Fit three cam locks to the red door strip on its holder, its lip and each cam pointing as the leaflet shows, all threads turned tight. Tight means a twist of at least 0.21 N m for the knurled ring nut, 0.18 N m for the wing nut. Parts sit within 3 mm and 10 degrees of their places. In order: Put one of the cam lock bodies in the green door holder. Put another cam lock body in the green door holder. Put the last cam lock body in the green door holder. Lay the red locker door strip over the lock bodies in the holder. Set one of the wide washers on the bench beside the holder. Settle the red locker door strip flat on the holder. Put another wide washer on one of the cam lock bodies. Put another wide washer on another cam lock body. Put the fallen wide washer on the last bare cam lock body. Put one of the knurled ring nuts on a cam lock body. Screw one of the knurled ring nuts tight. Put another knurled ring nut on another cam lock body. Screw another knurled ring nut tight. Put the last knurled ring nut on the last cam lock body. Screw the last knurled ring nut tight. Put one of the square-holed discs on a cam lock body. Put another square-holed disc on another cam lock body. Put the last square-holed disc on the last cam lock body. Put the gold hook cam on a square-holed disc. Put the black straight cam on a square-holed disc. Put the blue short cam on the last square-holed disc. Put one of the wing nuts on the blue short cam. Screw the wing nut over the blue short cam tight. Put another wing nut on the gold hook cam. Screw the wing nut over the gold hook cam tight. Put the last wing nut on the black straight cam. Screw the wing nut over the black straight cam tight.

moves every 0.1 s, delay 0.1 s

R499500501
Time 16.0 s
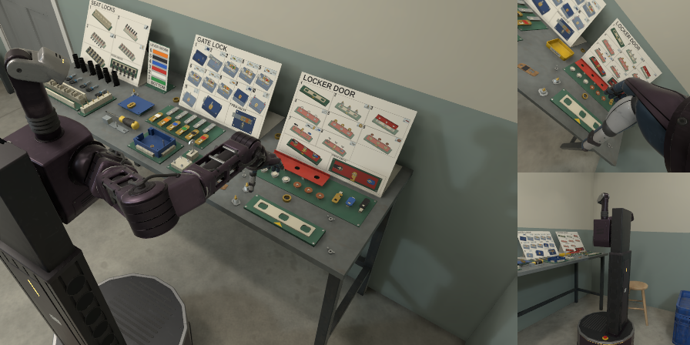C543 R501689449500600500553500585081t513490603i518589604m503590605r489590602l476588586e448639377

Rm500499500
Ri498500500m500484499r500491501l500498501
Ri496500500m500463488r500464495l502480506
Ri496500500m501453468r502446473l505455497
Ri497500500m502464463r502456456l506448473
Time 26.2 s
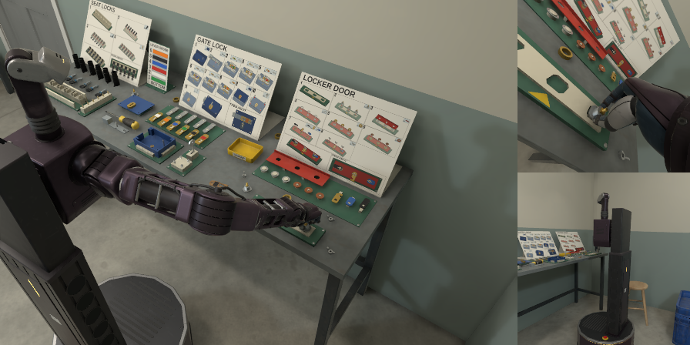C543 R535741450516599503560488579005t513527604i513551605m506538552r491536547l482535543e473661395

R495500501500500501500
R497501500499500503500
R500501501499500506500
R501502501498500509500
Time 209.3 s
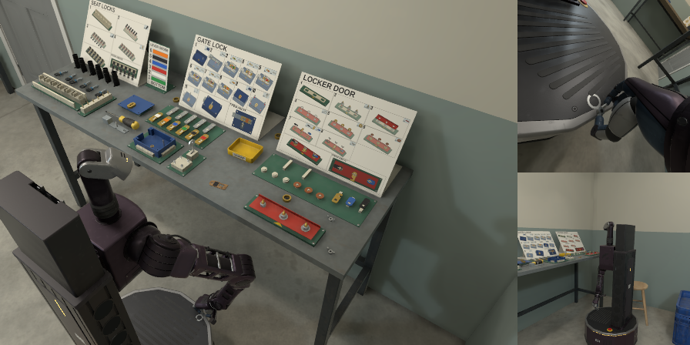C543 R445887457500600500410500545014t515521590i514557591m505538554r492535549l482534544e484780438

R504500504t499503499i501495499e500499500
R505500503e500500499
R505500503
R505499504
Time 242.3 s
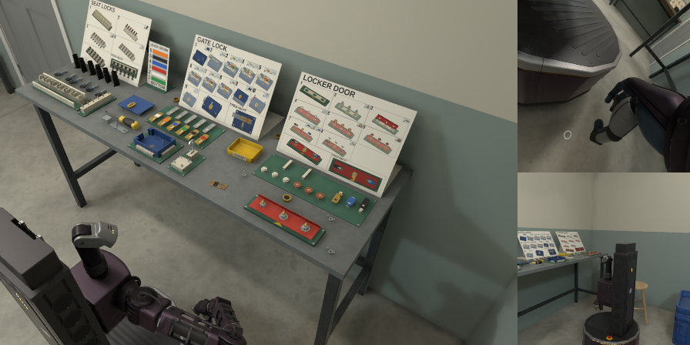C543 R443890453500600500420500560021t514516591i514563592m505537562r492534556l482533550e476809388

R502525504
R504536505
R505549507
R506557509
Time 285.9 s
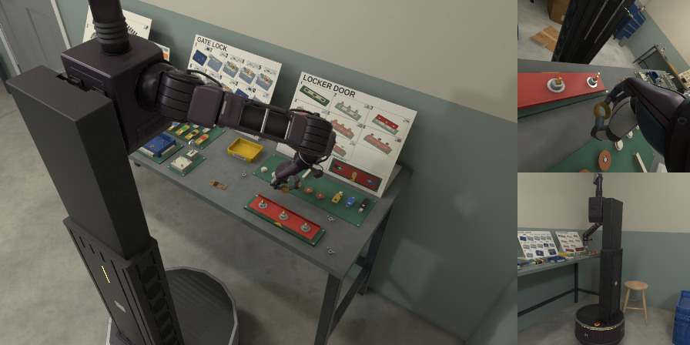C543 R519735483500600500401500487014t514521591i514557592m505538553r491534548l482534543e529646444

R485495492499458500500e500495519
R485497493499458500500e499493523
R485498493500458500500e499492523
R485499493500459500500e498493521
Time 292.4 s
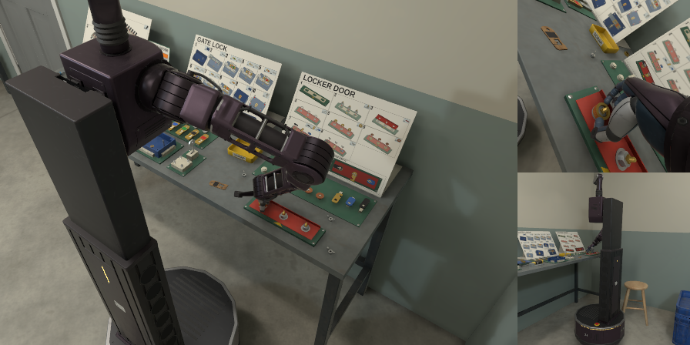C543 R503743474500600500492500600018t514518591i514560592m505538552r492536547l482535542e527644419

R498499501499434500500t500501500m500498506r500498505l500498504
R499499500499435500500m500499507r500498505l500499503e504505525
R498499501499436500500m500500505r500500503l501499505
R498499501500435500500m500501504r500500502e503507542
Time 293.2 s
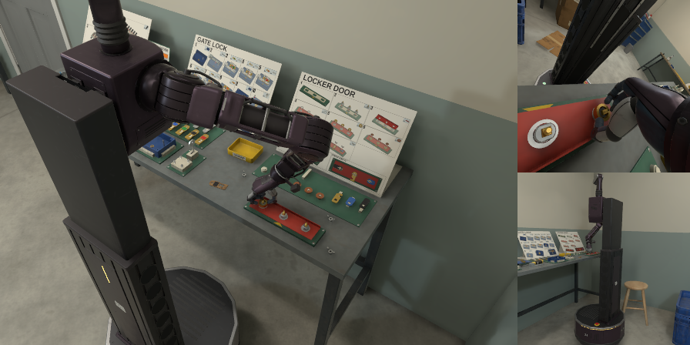C543 R502743474500600500404500472017t514518591i514560591m505537562r492533554l482533549e529647446

R498499500499435499500
R498499500499435499500t499500500e490498544
R498500500500435500500
R499501500500438500500
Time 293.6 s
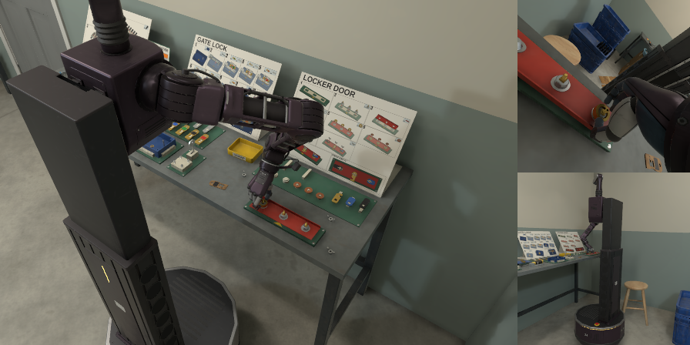C543 R502743474500600500461500408018t514518591i514560591m505537562r492533555l482533549e526647462

R498502500500444499500e488499531
R498501500500465499500
R498500500499485500500
hold
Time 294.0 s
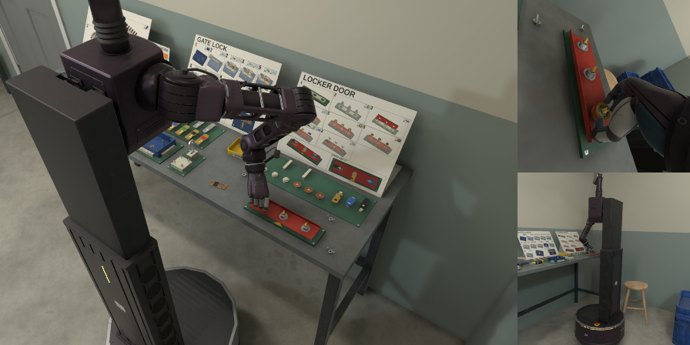C543 R502743474500600500522500402018t514518591i514560591m505537562r492533555l482533549e523647470

Rt500501499
hold
R499500500500503499500i500495500l500500501
R499500500501507499500
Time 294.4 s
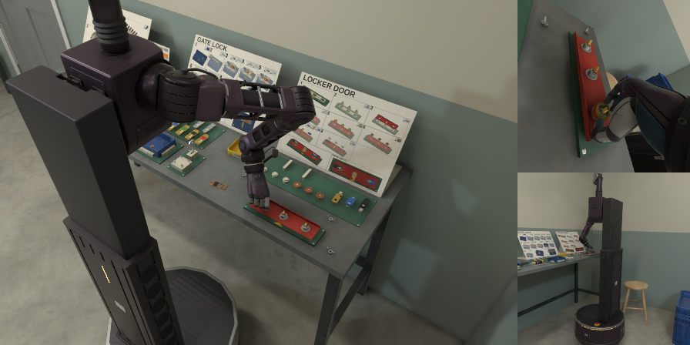C543 R502743474500600500523500403017t514518590i514560591m505537562r492533555l482533550e522647470

R499500500501521500500i500495500
R499500500500541500500t500502500i500499499
R499500500500557500500t501505499i501497498m500500499r500500499l500500499
R499500501500563500500t501507498i501495497m500500497r500500497l501500498e511502465
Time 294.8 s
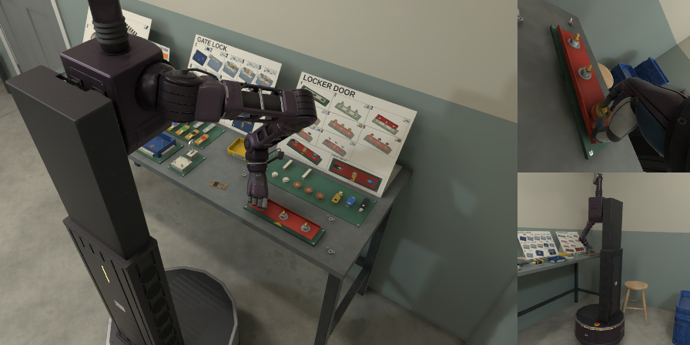C543 R502743474501600500484500401015t513519590i514557591m505537562r492533555l482533550e525648463

R499500501500564500500
R499499500500563500500m500500497l501500498e509500459
R500499499501564500500m500500497r500500498l501500498
R500500499501563500500r500500498e506497453
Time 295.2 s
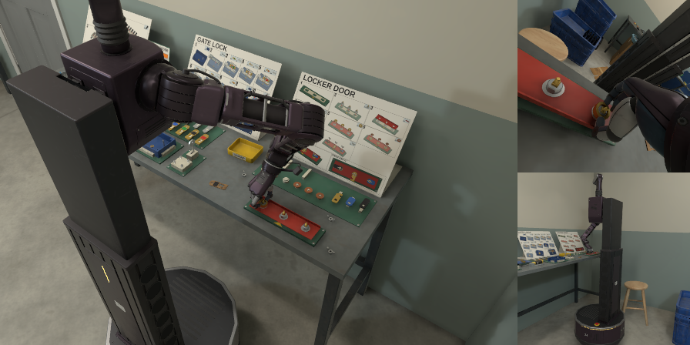C543 R502743475501600499414500448014t513521590i514557591m505537558r492533552l483533548e528648447

R499500499501564500500m500500497r500500498l500500498
R499499499500564501500
R499499499500564501500t502505498m500500498r500500498l500500498e498494455
R499499499501564500500i501494498m500500498r500501498
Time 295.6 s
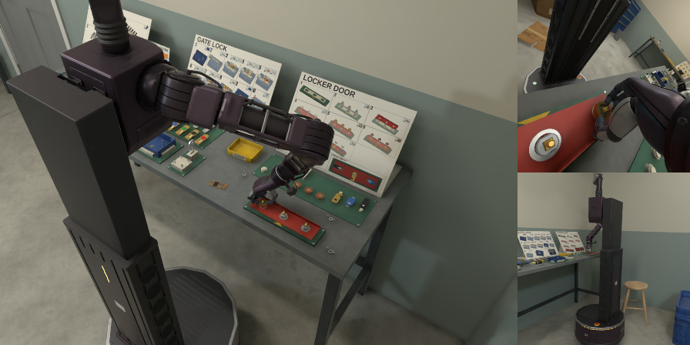C543 R503743475500600499406500533013t513521590i514557591m505537555r492533550l482533546e529646429

R499499499501563499500
R498499499501563500500m500501498l500501499
R498499499501564500500e496500484
R498499499500564500500r499501499l500501499
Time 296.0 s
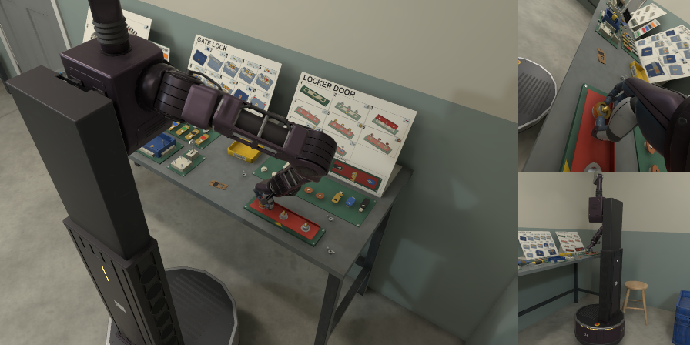C543 R503743475499600500464500593014t513521590i514557591m505537553r492534548l482534544e527644420

R498499499500563500500
R498499499500563500500
R498499499500550500500
R498499499500527500500r500501499l500501499
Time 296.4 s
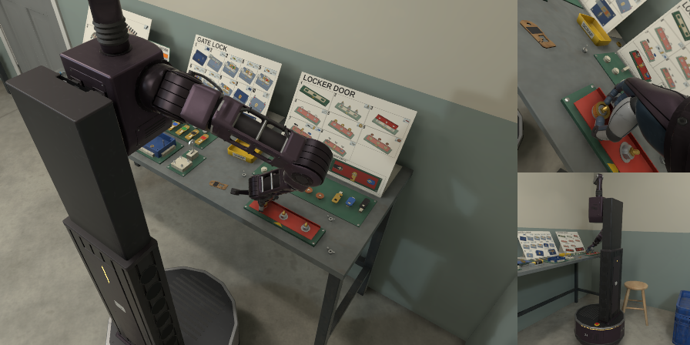C543 R504743474499600500548500588014t514521590i514557591m505538552r491535548l482534544e524651419

R498500500500509499500
Rt501504498i501495498r500501499
Rt500501499i500497499
R498499500500499500500i500498500m500500501r500500501
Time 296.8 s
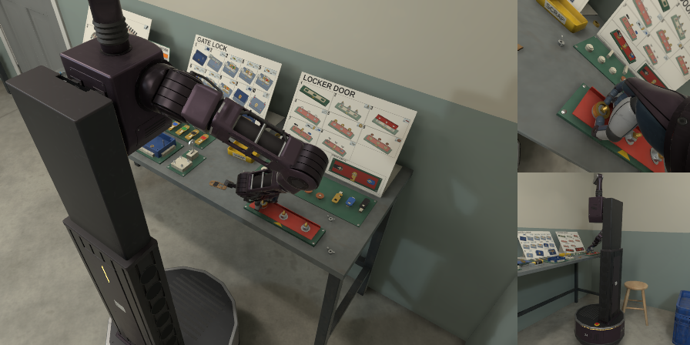C543 R503743474500600501560500580014t514521590i515558591m505538552r491536547l482535543e524653420

R498498501500495500500t501500500i500499500r500500501
R498497501500487500500t500499500i500501500m500500499r500499500
R499497502500468500500t500497500i500501499m500500499r500500499
R499498502500450500500i500501499
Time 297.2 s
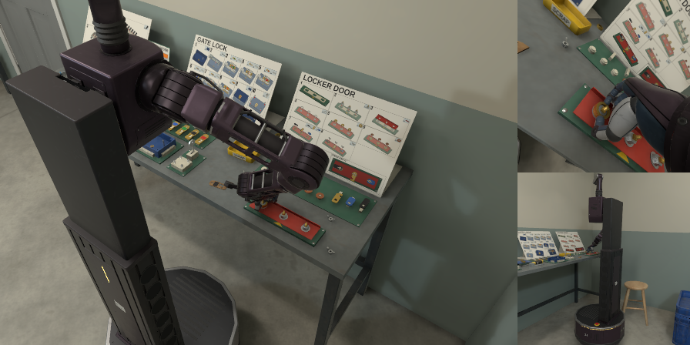C543 R503743474500600501549500587015t514521590i514559592m505538552r491535547l482535543e525650419

R499499501500439500500
R499499501500436500500m500500502r500500501l500500501
R500499501499435500500m500499505r500499503l501498502
R499499501499435500500m500500506r500498506l501498504
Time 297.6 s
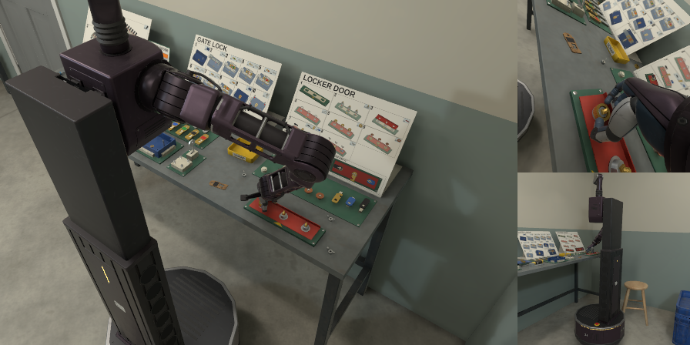C543 R503743475500600501470499595018t514518590i514560591m505538553r492535547l481535543e528644420

R499500500499435500500m500500505l501498504e504504525
R498500500499435500500m500500505r500500503l500499504
R499499501500435500500m500499504r500500502l500500503e503506542
R499499501499435500500r500500502
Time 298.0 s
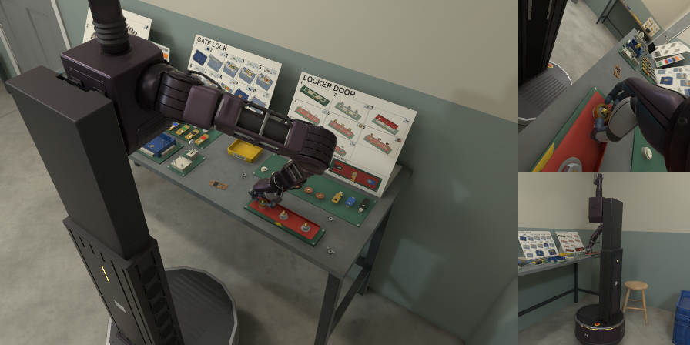C543 R502743474500600500407500537018t514518590i514560591m505537560r492534553l482533548e529646432

R499499501499435500500e499504550
R498499501499436500500r500500502l500500501
R498499501500435500500
R498500500500435499500
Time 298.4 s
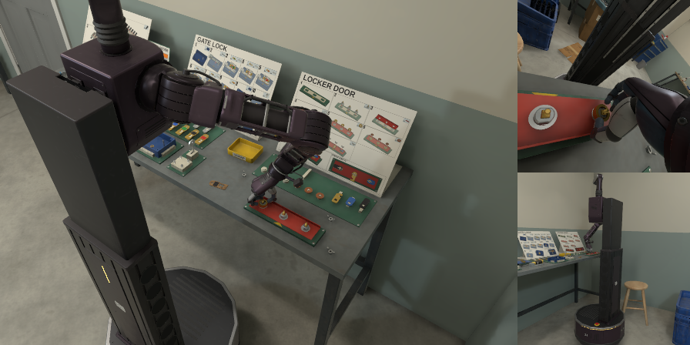C543 R502742474500600500413500452017t514518590i514560591m505536562r492534555l482533550e528647450

R499500499499435499500
R499500500499436499500
R498501500500438499500t499501501e489498534
R498502500500445500500
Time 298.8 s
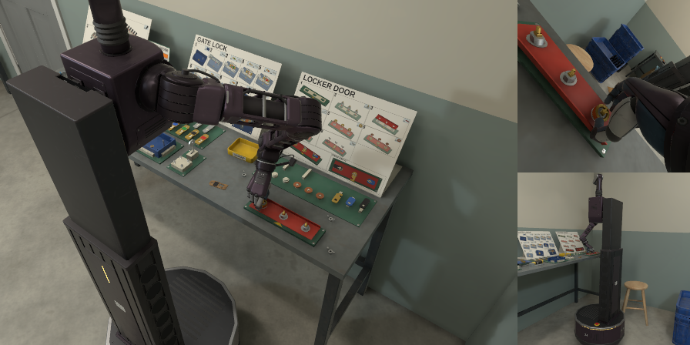C543 R502743474500600500482500402017t514518590i514560591m505536562r492534556l482533550e525648464

R498501500500465500500
hold
R499500500500497499500
hold
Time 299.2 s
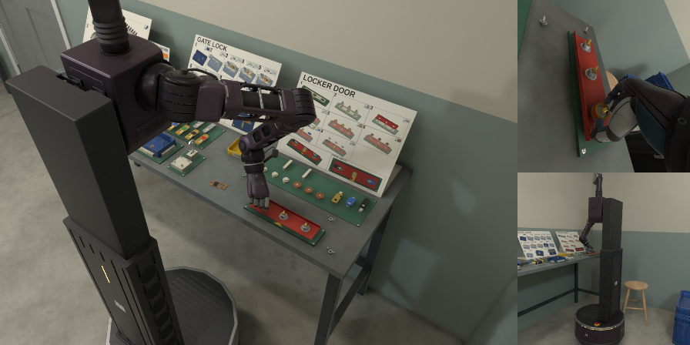C543 R502743474500600500523500403017t514518591i514560591m505536562r492534556l482533550e523647469

Rt500501499
R499500500500503500500i500496500e500498502
R499500500500508500500
R499500500500521500500i500496501
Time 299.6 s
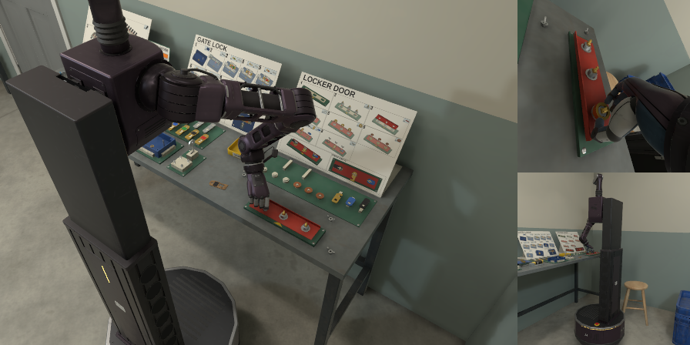C543 R502743474500600500521500402016t513518591i514558591m505536562r492534556l482533550e523647470

R499500500500541500500t501502500i500499500
R499500500500556500500t501504499i500497499m500500499r500500499l500500499
R499500501500562500500t501507498i501495497m500500497r500500497l501500498e510502466
R499500501500564500500t501507498
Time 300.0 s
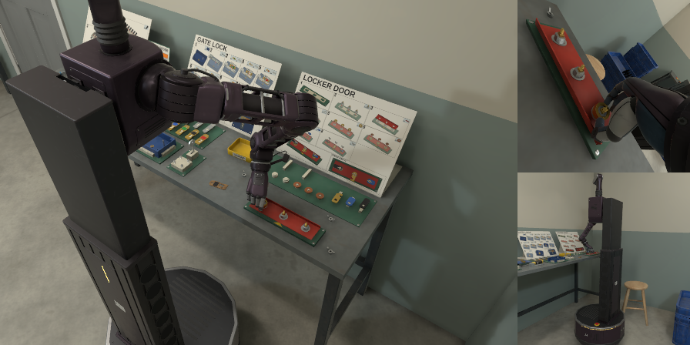C543 R502743474501600500464500407014t513519591i514557592m505536561r492534555l482533549e526648459

R499499501500564500500i501495498m500500497l501500498
R500499500501563500500t502507498i501494498m500500497r500500498l501500498e508499455
R500500499501564500500r500500498
R499500499501564501500t502507498m500500497r500500498l500500498e503496451
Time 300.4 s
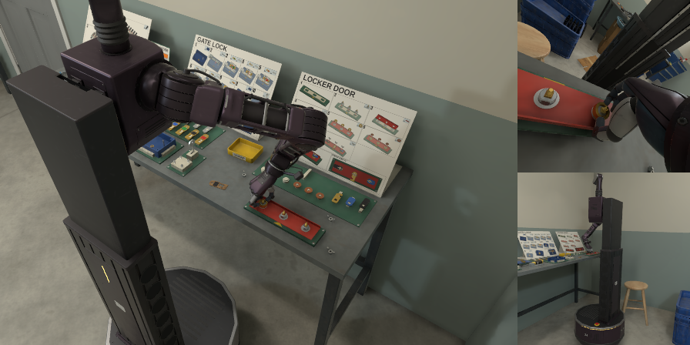C543 R502743475501600499405500468013t513521590i514557591m505536557r492534552l483533547e529648442

R499499499500564501500
R499499499500564500500m500500498r500500498l500500498
R499499498500564500500e497492460
R499499498501563500500m500501498r500500498l500501498
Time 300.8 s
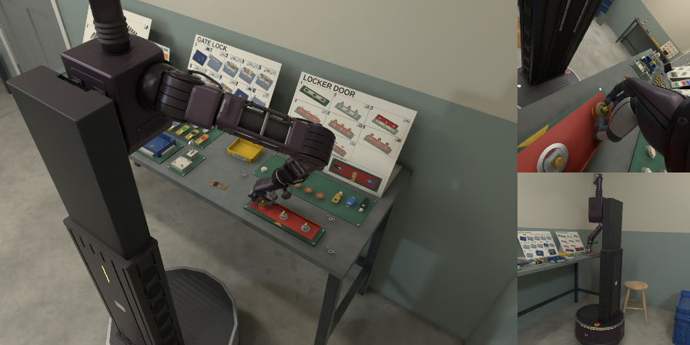C543 R503743475500600499415500552013t513521591i514557591m505536555r492533550l482533545e528646425

R499500499501563500500
R498499499501564500500e496501485
R498499499500564500500r500501499l500501499
R498499499500564500500
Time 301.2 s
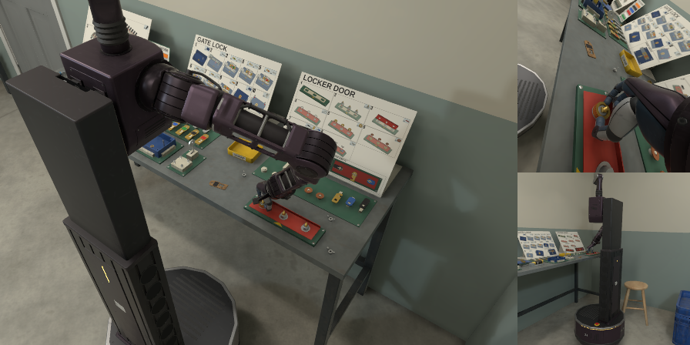C543 R503743475499600500486500599014t513521591i514557591m505537553r492533548l482534543e527645419

R498499499500563500500
R497499498500551499500
R497500499500527499500i501493497r499501499
hold
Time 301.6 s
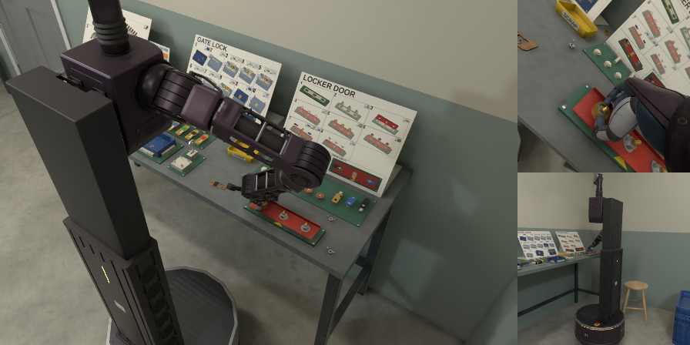C543 R503743474499600500557500582013t513521590i514557592m505537553r492534548l482535543e524652420

R498500500
hold
Rt501505499i501494498r500501500
R498498500500495500500t500502500i500498500
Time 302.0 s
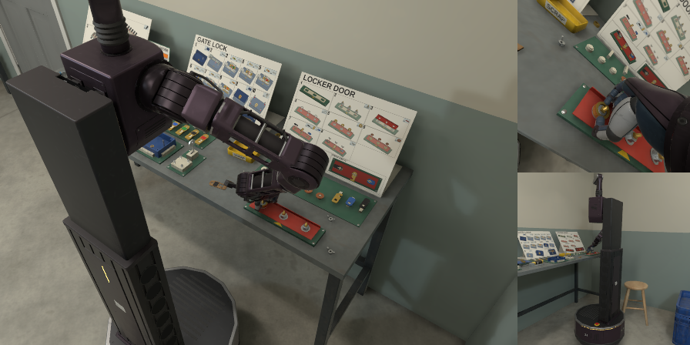C543 R503743474500600501560500580013t514521590i514557592m505537553r491535547l482535543e524653420

R498497501500487500500t500499500i500501500r500499500
R498497502500468500500t500497500i500502500r500499500
R499498502500450500500i500502499
R499499501500438500500
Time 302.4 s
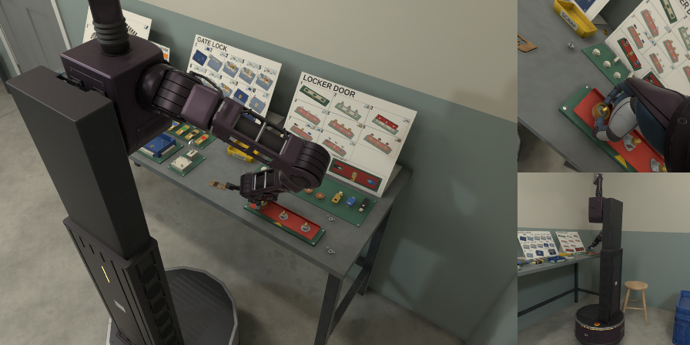C543 R503743474500600500534500594016t514519591i514559592m505537553r491535547l482535543e526647418

R499499501500436500500
R499499501500435500500m500499504r500499502l500500502
R499499501499436500500m500500505r500499505l500499503
R499499500499435500500m500500506l501498505e504505525
